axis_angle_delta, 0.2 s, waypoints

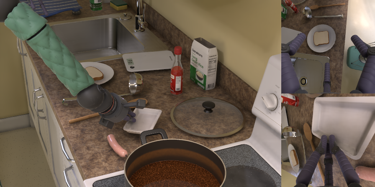R 616 -475 47, 64 38 -67, 16 -92 -37, 7. L 468 45 272, 21 -74 -64, -88 -43 20, 102. Camera 175 -1693 869, 32 81 -49, 93 -36 0

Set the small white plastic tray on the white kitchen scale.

right position: 0.0 0.0 3.0; rotation: -0.51 -0.52 0.69 0.9; gripper: 0.8
left position: 0.0 0.0 0.0; rotation: -0.64 -0.74 0.22 0.1
